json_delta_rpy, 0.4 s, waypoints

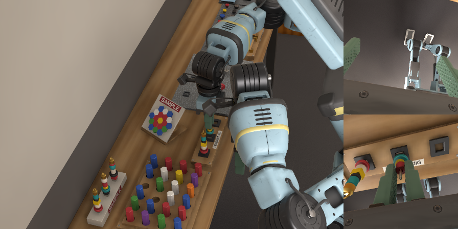R 518 10 897, -1 0 -100, 0 -100 0, 13. L 356 293 1093, 0 0 -100, 0 -100 0, 110. Base. Camera 187 1230 2040, 26 -71 -66, -95 -30 -5

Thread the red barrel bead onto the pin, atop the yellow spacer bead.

{"right": {"position": {"x": -0.7, "y": 0.9, "z": -2.2}, "rotation": {"roll": 0.3, "pitch": -0.1, "yaw": -0.6}, "grip": 0.09}, "left": {"position": {"x": -0.2, "y": 0.0, "z": 0.1}}, "base": {"forward": 0.2, "left": 0.0, "turn_left": 0.0}}
